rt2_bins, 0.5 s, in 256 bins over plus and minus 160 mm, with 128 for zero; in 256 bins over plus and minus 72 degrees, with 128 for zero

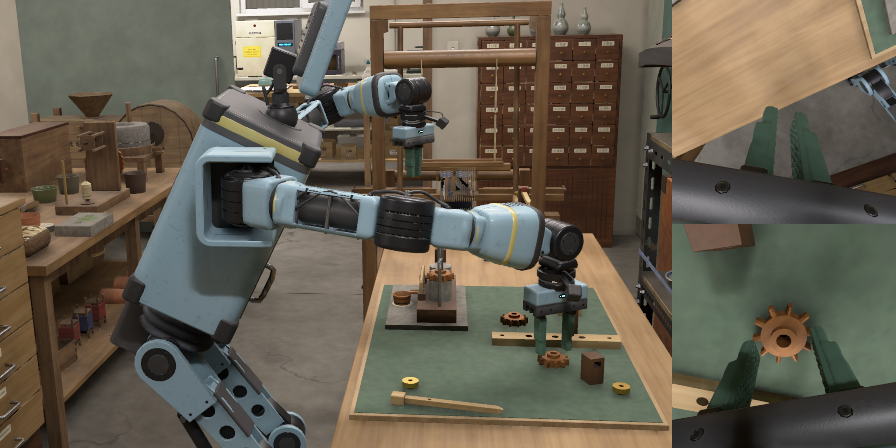R 638 -327 47, 0 0 -100, -93 -36 0, 47. L 428 348 263, 0 0 -100, -73 -69 0, 14. Base. Camera 254 -1863 671, -1 97 -24, 100 1 -3

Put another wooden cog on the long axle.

0 128 128 122 128 128 128 240 128 128 128 128 128 128 224 128 128 128
